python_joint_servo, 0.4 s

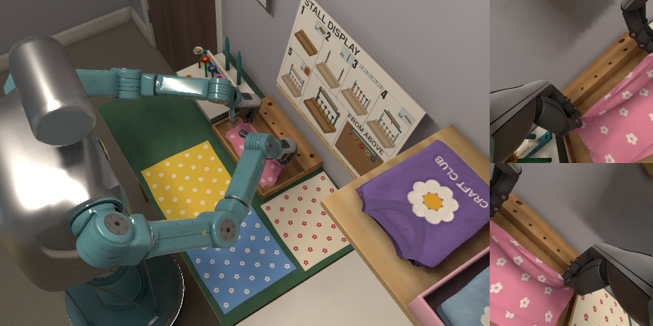R joints 56 10 -51 65 17 -65 43, 635 -94 70, 0 0 -100, 100 1 0, 0, tips 14 45 122, 21 51 124, 4 54 125. L joints 56 11 -54 66 18 -66 45, 632 99 69, -1 0 -100, -100 -1 1, 0, tips 15 -35 124, 22 -48 125, 4 -45 125. Torso joints 314. Base. Camera 101 -702 1399, 28 43 -86, 85 -52 2
right.servo_j([0.971, 0.171, -0.895, 1.129, 0.301, -1.141, 0.745])
right.gripper.move(0.000)
right.move_thumb(0.014, 0.045, 0.122)
right.move_index(0.021, 0.051, 0.124)
right.move_middle(0.004, 0.054, 0.125)
left.servo_j([0.985, 0.193, -0.934, 1.145, 0.319, -1.156, 0.791])
left.gripper.move(0.000)
left.move_thumb(0.015, -0.035, 0.124)
left.move_index(0.022, -0.048, 0.125)
left.move_middle(0.004, -0.045, 0.125)
torso.move(0.314)
base.move(0.000, 0.000, 0.000)

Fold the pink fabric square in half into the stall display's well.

right.servo_j([0.971, 0.167, -0.896, 1.113, 0.297, -1.127, 0.745])
right.move_thumb(0.019, 0.072, 0.107)
right.move_index(0.019, 0.033, 0.114)
right.move_middle(0.005, 0.042, 0.119)
left.servo_j([0.985, 0.188, -0.934, 1.127, 0.317, -1.141, 0.787])
left.move_thumb(0.020, -0.070, 0.107)
left.move_index(0.018, -0.025, 0.112)
left.move_middle(0.005, -0.035, 0.119)
